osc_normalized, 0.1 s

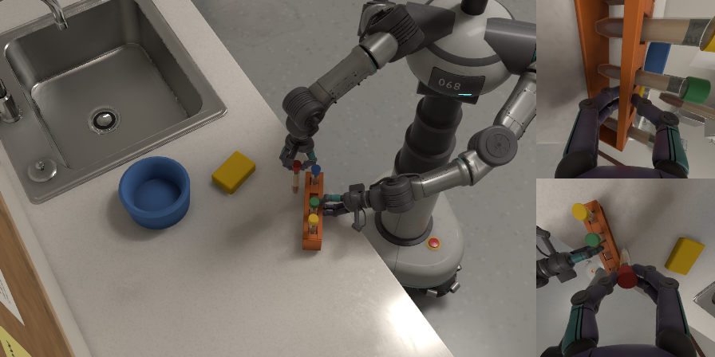R 382 -284 172, 10 -3 -99, -4 -100 2, 11, tips 0 -11 95, 8 11 96, -8 11 97. L 395 -227 45, 16 -90 -41, 7 -40 91, 5, tips 0 10 95, 8 -6 97, -8 -6 97. Camera 1126 -137 1387, -49 -14 -86, -25 97 -1

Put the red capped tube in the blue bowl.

[0.012, -0.136, -0.011, -0.019, -0.089, -0.049, 0.99, 0.000, 0.000, 0.000, 0.000, 0.000, 0.000, 0.000, 0.000, 0.000, 0.000, 0.000, 0.000, 0.000, 0.000, 0.000, 1.00, 0.000, 0.000, 0.000, 0.000, 0.000, 0.000, 0.000, 0.000, 0.000]
